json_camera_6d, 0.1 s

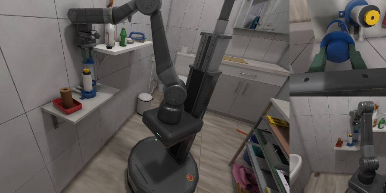R -344 -226 829, -11 87 48, -40 41 -82, 42. Base. Camera 443, 11 -87 -49
{"arm": {"position": [-0.344, -0.226, 0.829], "rotation": [0.912, 0.277, -0.301, -0.395, 0.408, -0.823], "gripper": 0.042}, "base": [0.000, 0.000, 0.000]}

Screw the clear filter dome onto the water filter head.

{"arm": {"position": [-0.338, -0.275, 0.803], "rotation": [0.925, 0.267, -0.270, -0.363, 0.412, -0.836], "gripper": 0.032}, "base": [0.000, 0.000, 0.000]}
